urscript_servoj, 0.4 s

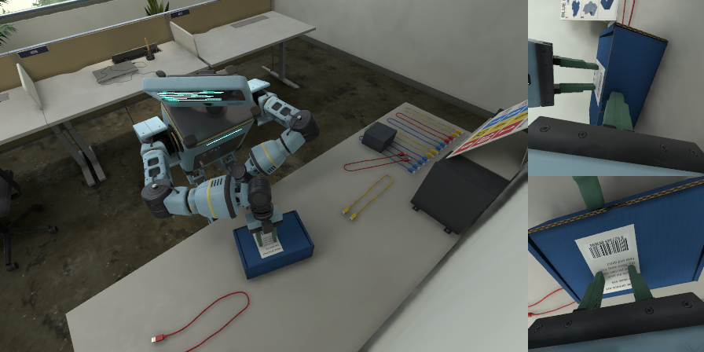R joints 132 20 -89 77 -96 92 -106, 633 -112 98, 23 -7 -97, 30 95 0, 40. L joints 135 3 -116 116 -164 85 28, 534 -83 65, 92 -28 -27, -26 8 -96, 0. Torso joints 324. Base. Camera 998 -352 912, -56 37 -74, 58 81 -4
servoj([2.3091, 0.3502, -1.5522, 1.3446, -1.6707, 1.6140, -1.8537]) # right
rq_move(163) # right
servoj([2.3615, 0.0467, -2.0290, 2.0171, -2.8600, 1.4775, 0.4865]) # left
rq_move(255) # left
set_torso([0.324])
set_base([0.000, 0.000, 0.0000])

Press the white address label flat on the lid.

servoj([2.3028, 0.3812, -1.5609, 1.5044, -1.6461, 1.6316, -1.7373]) # right
servoj([2.3532, 0.0459, -2.0351, 2.0043, -2.8654, 1.4692, 0.4882]) # left
set_torso([0.327])
set_base([0.000, 0.000, -0.0001])
